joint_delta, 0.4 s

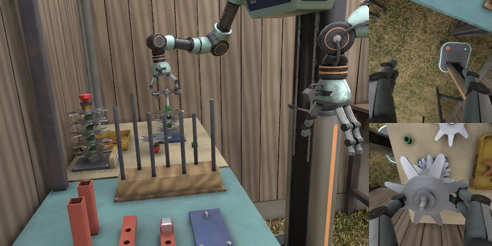R joints -3 40 104 42 -103 26, 379 -407 218, -10 2 -100, 96 -28 -10, 75, tips 0 -53 146, 12 39 146, -12 38 146. L joints -53 69 131 39 -62 134, 203 362 188, 0 0 -100, 0 -100 0, 126, tips 0 75 145, 12 -74 147, -12 -74 147. Torso joints 932. Base. Camera 755 866 422, -33 -91 -25, -93 36 -5

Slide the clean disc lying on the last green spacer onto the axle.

R497442431432551447485t500518500i500488499m500486499 L498501500499502501500 B500500500
